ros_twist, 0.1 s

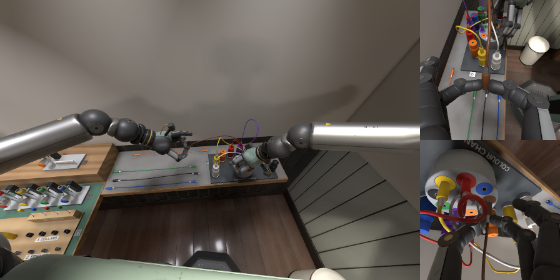R 540 -100 951, 30 43 -85, -76 65 6, 2, tips 0 -14 147, 23 41 147, 0 6 146, -23 41 147. L 501 131 1056, 21 -75 -63, -97 -22 -6, 5, tips 0 6 129, 23 -79 145, 0 -17 130, -23 -89 140. Base. Camera 134 7 1514, 69 6 -72, 8 -100 0

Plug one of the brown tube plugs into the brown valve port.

right_twist: {linear: {x: -0.010, y: 0.004, z: 0.012}, angular: {x: -0.09, y: -0.09, z: -0.01}}
right_gripper: {position: 0.000}
right_thumb: {thumb_x: 0.000, thumb_y: 0.000, thumb_z: 0.000}
right_index: {index_x: 0.000, index_y: 0.000, index_z: 0.000}
right_middle: {middle_x: 0.000, middle_y: 0.000, middle_z: 0.000}
right_ring: {ring_x: 0.000, ring_y: 0.000, ring_z: 0.000}
left_twist: {linear: {x: 0.000, y: 0.000, z: 0.000}, angular: {x: 0.00, y: 0.00, z: 0.00}}
left_gripper: {position: 0.000}
left_thumb: {thumb_x: 0.000, thumb_y: 0.000, thumb_z: 0.000}
left_index: {index_x: 0.000, index_y: 0.000, index_z: 0.000}
left_middle: {middle_x: 0.000, middle_y: 0.000, middle_z: 0.000}
left_ring: {ring_x: 0.000, ring_y: 0.000, ring_z: 0.000}
cmd_vel: {linear: {x: 0.000, y: 0.000}, angular: {z: 0.00}}
